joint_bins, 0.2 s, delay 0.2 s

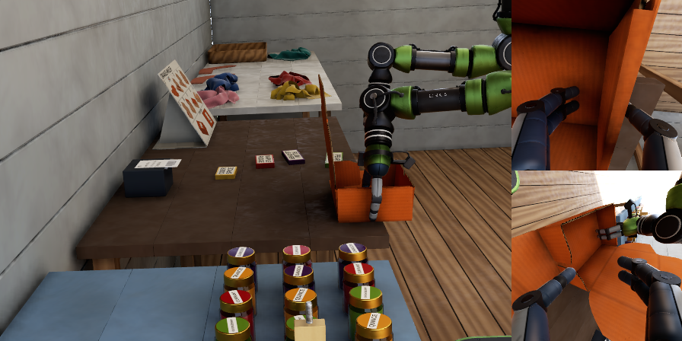R joints 7 -10 105 19 -91 -81, 440 -107 924, 23 83 -51, 10 50 86, 60, tips 0 -39 146, 12 38 147, -12 38 147. L joints -20 2 81 -37 -92 -67, 473 151 807, 11 -4 -99, 1 100 -4, 49, tips 0 34 145, 12 -33 147, -12 -32 147. Torso joints 738. Base. Camera 656 1639 1326, 5 -96 -27, -100 -4 -5

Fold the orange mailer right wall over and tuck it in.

154 132 110 126 135 105 123 128 128 128 128 128 128 128 128 128 128 128 128 128 128 128 101 128 128 128 128 128 128 128 128 128 128 128 128 128
